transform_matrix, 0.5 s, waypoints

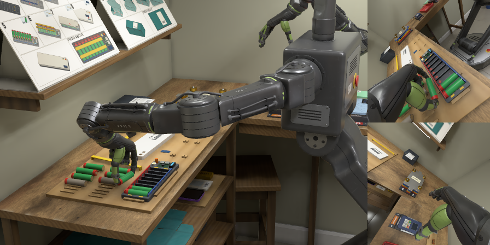R 267 -380 267, 0 0 -100, 100 0 0, 96, tips 15 -12 123, 21 106 124, 4 106 125, -13 107 122, -28 104 102. L 458 411 56, 0 4 -100, 6 100 4, 40, tips 15 -10 124, 15 -85 125, 7 -45 63, -10 -42 57, -22 -41 51. Base. Camera -307 1585 721, 41 -84 -35, -90 -43 -3
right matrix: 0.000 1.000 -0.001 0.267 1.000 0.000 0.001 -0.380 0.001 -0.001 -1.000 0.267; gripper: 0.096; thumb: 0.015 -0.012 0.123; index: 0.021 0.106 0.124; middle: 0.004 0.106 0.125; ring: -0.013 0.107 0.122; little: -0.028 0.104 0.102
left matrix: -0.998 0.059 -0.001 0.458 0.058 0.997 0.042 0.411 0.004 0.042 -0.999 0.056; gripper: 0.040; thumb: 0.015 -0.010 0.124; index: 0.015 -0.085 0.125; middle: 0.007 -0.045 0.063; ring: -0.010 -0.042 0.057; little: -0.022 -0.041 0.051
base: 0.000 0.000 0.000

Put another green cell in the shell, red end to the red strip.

left matrix: -0.510 0.858 0.061 0.424 0.860 0.508 0.042 0.399 0.006 0.074 -0.997 0.056; gripper: 0.025; thumb: 0.016 -0.023 0.123; index: 0.016 -0.071 0.124; middle: 0.007 -0.045 0.062; little: -0.021 -0.040 0.052
